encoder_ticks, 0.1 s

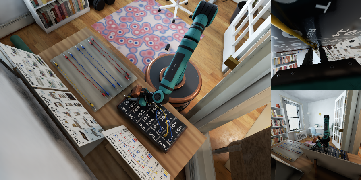R joints -8 -3 127 -65 62 114, 621 -101 78, 29 -77 -57, 94 35 0, 21. Base. Camera 1005 149 1113, -39 -23 -89, -60 79 6
1955,2019,3488,1307,2758,3345,21,0,0,2048

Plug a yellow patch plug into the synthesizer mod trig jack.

1956,2020,3489,1306,2757,3346,0,0,0,2048
